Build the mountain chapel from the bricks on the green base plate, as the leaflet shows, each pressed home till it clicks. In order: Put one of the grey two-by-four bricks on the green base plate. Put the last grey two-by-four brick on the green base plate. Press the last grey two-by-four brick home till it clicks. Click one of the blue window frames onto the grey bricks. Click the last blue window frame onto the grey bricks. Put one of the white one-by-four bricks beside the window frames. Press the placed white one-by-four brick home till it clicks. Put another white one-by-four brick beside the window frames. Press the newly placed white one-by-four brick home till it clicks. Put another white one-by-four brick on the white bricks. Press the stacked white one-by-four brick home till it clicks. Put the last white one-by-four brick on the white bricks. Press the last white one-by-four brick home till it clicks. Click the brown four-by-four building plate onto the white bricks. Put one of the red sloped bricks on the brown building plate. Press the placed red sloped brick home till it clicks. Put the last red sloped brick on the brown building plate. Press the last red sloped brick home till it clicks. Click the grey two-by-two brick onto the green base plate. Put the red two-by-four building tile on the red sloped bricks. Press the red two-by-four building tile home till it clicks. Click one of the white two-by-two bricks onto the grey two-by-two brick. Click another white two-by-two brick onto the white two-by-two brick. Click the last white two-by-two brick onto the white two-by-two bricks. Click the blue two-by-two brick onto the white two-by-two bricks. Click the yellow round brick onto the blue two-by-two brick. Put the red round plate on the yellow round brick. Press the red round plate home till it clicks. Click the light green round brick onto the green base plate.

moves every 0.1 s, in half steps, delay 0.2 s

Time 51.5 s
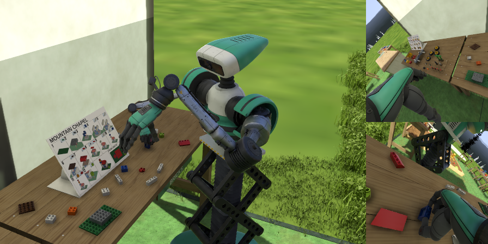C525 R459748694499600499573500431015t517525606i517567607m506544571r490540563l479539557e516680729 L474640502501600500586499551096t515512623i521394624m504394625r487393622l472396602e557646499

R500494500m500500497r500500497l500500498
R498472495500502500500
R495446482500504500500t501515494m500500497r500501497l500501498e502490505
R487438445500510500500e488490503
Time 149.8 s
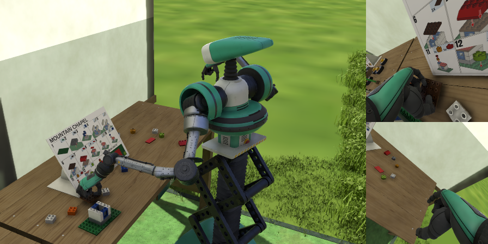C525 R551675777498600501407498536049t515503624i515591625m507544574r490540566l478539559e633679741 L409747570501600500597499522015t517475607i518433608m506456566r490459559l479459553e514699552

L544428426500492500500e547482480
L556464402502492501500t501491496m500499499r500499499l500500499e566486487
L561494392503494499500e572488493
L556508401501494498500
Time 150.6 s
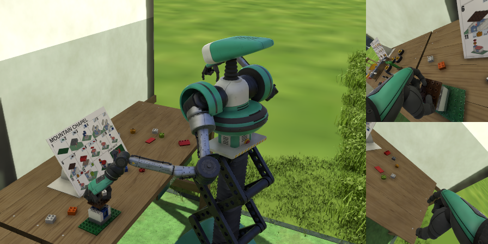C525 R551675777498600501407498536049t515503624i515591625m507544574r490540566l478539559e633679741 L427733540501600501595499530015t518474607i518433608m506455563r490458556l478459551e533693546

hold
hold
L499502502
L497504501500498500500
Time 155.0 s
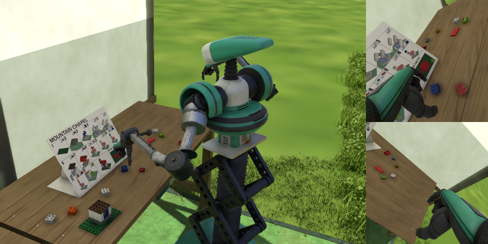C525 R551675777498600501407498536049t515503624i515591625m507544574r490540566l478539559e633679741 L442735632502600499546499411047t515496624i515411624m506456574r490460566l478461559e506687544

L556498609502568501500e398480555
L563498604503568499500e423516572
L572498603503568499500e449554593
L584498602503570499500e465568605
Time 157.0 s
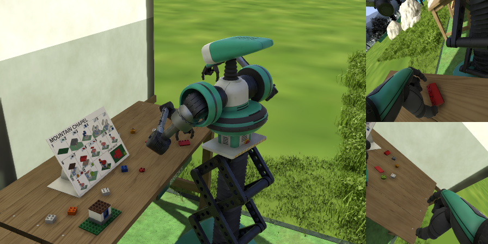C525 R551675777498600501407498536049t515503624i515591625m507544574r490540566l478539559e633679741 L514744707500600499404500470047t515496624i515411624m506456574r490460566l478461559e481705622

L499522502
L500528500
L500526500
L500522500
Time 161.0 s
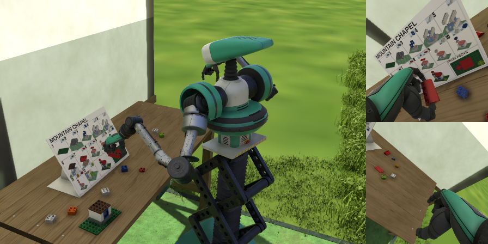C525 R551675777498600501407498536049t515503624i515591625m507544574r490540566l478539559e633679741 L429721614499600499599501483039t515491617i516417617m506455563r490457556l478458551e508697551

L491504367496424498500e528512507
L495506362498424499500e523514509
L496504361498426499500e514510509
L495506358496430498500
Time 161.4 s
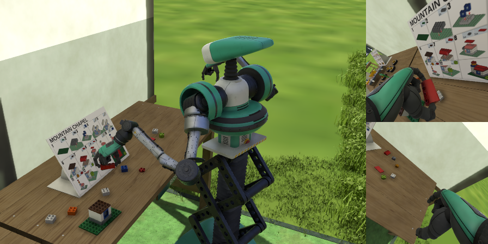C525 R551675777498600501407498536049t515503624i515591625m507544574r490540566l478539559e633679741 L426721591499600497596501529039t515491617i516417617m506455563r490457556l478458551e515700552

L495508358497434496500
L495514362499440497500
L498526379499448497500e494502504
L499542400499458497500e496500500
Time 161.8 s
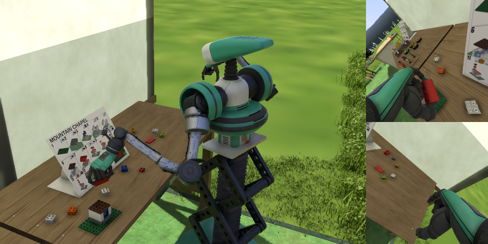C525 R551675777498600501407498536049t515503624i515591625m507544574r490540566l478539559e633679741 L424721559501600497566502575039t515491617i516417617m506455563r490457556l478458551e517701554

L501550438498474499500
L501548474
L502532496
hold
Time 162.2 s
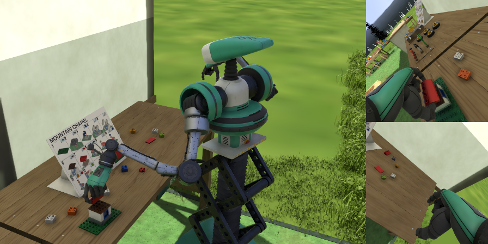C525 R551675777498600501407498536049t515503624i515591625m507544574r490540566l478539559e633679741 L423729542502600496546502589039t515490617i516417617m506455563r490457556l478458551e516702554

hold
hold
L502506501500498496500
L504512502498496495500
L504512502
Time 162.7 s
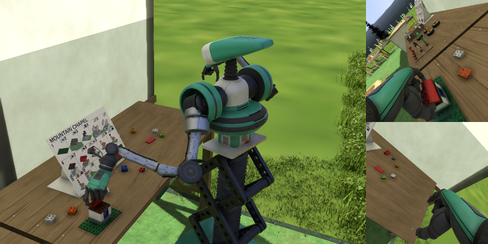C525 R551675777498600501407498536049t515503624i515591625m507544574r490540566l478539559e633679741 L424731542502600496546503589039t515490617i516417617m506455563r490457556l478458551e517702555

L502510501499498497500t502489499i500511498
L500506500
L500504500t501491500i500508499
L500502500t500497500i500503500
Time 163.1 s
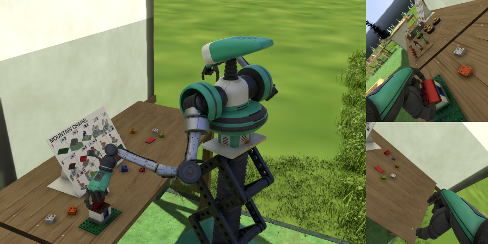C525 R551675777498600501407498536049t515503624i515591625m507544574r490540566l478539559e633679741 L424733542505600495544502590039t515491617i516417617m506455563r490457556l478458551e516703555

Lt500500501i501499501
L500500500t500501502i501499503
L500496500t500501504i501498505
L500484500t500502505i500498505
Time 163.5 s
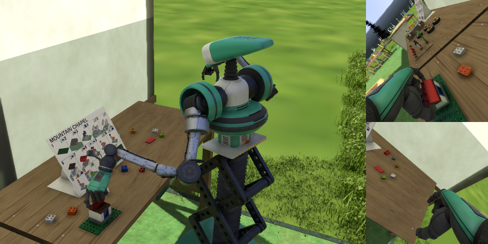C525 R551675777498600501407498536049t515503624i515591625m507544574r490540566l478539559e633679741 L424734542505600495544502590042t515492617i515416617m506455563r490457556l478458551e516703555

L500472500t500503506i500497506
L500466500504500502500t499502503i500497504m500501502r500501502l500501501
L502468501510500503500t500502502m500501506r500502504l500501504
L509472513519500507500m500502507r501504505l501502506
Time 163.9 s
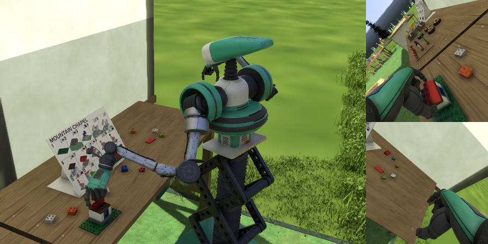C525 R551675777498600501407498536049t515503624i515591625m507544574r490540566l478539559e633679741 L424730542505600495544502590047t515495624i516412624m506455563r490457556l478458551e515702555

L517480530525500508500t501501500i499499500m500501507r500501506l500500504
L520488541529500509500m500500505r500500504l500500502e522518519
L520494541529500509500m500499504r500499503l500500502
L515502529520500505500r500500502
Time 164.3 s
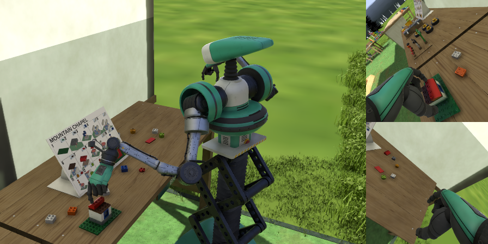C525 R551675777498600501407498536049t515503624i515591625m507544574r490540566l478539559e633679741 L426725547501600509544491589048t515496625i515410625m506457571r490460562l478460556e516704557

L506510514508500502500r500500502
L501520503r500500502l501500501
L500524500
L504526502l501500501
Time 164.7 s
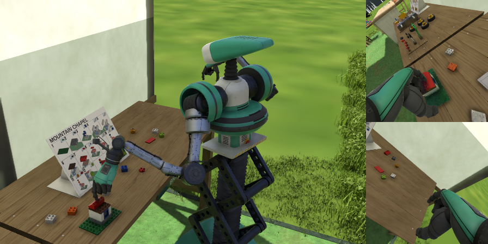C525 R551675777498600501407498536049t515503624i515591625m507544574r490540566l478539559e633679741 L428726552497598521545483588048t515496624i515410625m506456574r490459565l478460558e520707560

L504534502i501499500l500501501
L502538501
L502540501
L502540501i500499501
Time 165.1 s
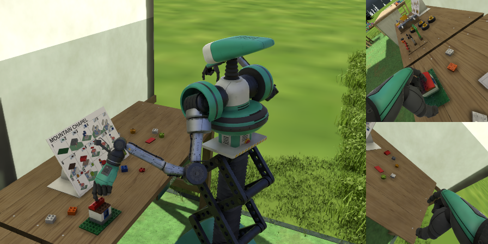C525 R552675777498600501407498536049t515503624i515591625m507544574r490540566l478539559e633679741 L429728552495598518545486588048t515496624i515410625m506456574r490459566l479461559e522707561

hold
hold
L501526498
L501514498
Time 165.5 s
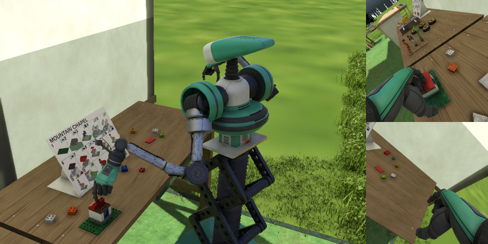C525 R552675777498600500407498536049t515503624i515591625m507544574r490540566l478539559e633679741 L429728552493598516545489589048t516496624i515410625m506456574r490459566l478461559e522708561

L499506497i500499501
L499496497
L499486497
L496472505504502497500
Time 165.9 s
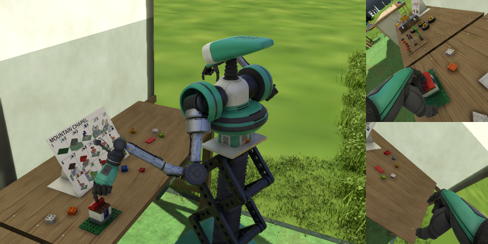C525 R551675777498600501407498536049t515503624i515591625m507544574r490540566l478539559e633679741 L429727552496598518545486588048t516496624i515411626m506456574r490459566l478461559e522708561

L480460528499512497500e465486485
L457454557494524499500t500500499e447478481
L435466584487542500500t500497500
L423482605482556500500t500493500i500505500m500500498r500500499l501500499
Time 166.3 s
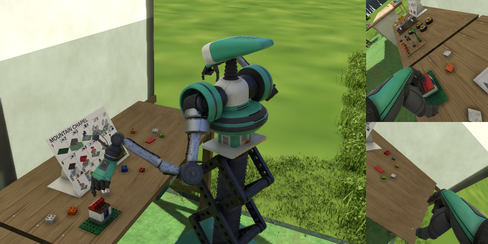C525 R551675777498600501407498536049t515503624i515591625m507544574r490540566l478539559e633679741 L426721555499598519549484586049t515496624i515409626m506456574r490459566l478461559e517706559

L431494620479564501500t500500499i500502498m499500500r500501500l501500500
L445498629480564504500t500498500i500501500m499500500e444474493
L466500635486552506500t498504499i500498498m500500501l500500501e448478502
L486500640491534505500e447486514
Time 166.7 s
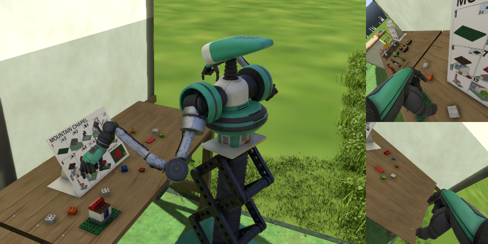C525 R551675777498600501407498536049t515503624i515591625m507544574r490540566l478539559e633679741 L413718574503600508575492566043t516492624i515413626m506456573r490460566l479461559e504701557

L503500641496518503500e441492530
L514500638t500501500
L521500628t501500500
L524500616502500501500t501500500
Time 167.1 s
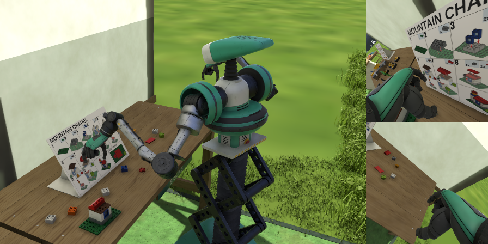C525 R551675777498600501407498536049t515503624i515591625m507544574r490540566l478539559e633679741 L410718601502600499590499544047t514495623i515411624m506456574r490460566l479461560e492697560

L523500591
L519498567
L512498535
L503500512
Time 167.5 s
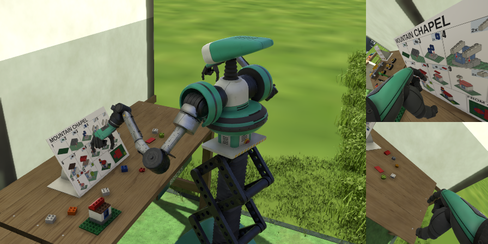C525 R551675777499600501407498536049t515503624i515591625m507544574r490540566l478539559e633679741 L414718626501600498590500544047t515495623i515411624m506456574r490460566l479461560e482698570

hold
hold
Le498494495
Le486474478
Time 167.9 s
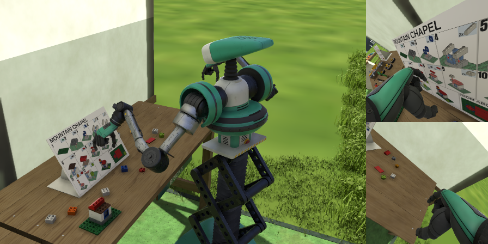C525 R551675777498600501407498536049t515503624i515591625m507544574r490540566l478539559e633679741 L415718629501600499590500544047t515495623i515411624m506456574r490460566l479461560e481699573

L502500501e473450463
Le467434458
Le467428462
Le469426467
